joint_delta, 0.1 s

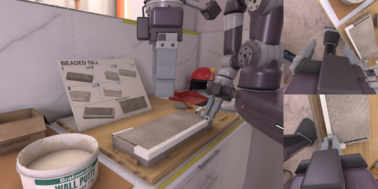R joints 80 -2 47 141 -94 -24 -35, 167 -282 80, 38 20 -91, 71 -69 14, 15. L joints -17 16 0 109 0 55 17, 403 82 257, 0 0 -100, 0 -100 0, 94. Torso joints 739. Base. Camera 440 421 312, 0 -98 -22, -100 0 1

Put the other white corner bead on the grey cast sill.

R437505494497536529539485 L500500500499500501500500 B500500500
